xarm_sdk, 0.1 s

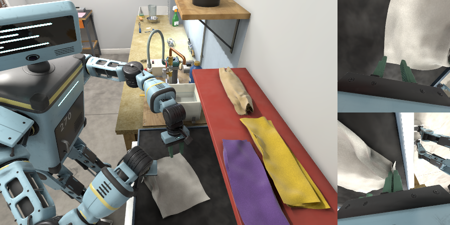R 456 -191 34, -5 33 -94, -99 -12 1, 2. L 579 -76 35, 8 -14 -99, -87 -49 0, 38. Base. Camera 590 -599 746, -6 74 -67, 100 9 0
right.set_servo_cartesian([455.7, -191.1, 33.8, 179.4, 19.7, -83.1])
right.set_gripper_position(16)
left.set_servo_cartesian([579.1, -76.0, 35.2, 179.9, -9.1, -60.9])
left.set_gripper_position(292)
base.move(0.0, 0.0, 0.0)

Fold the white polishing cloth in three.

right.set_servo_cartesian([455.7, -190.9, 34.1, 179.5, 19.6, -83.1])
right.set_gripper_position(33)
left.set_servo_cartesian([581.9, -78.6, 26.3, 179.8, -9.8, -57.9])
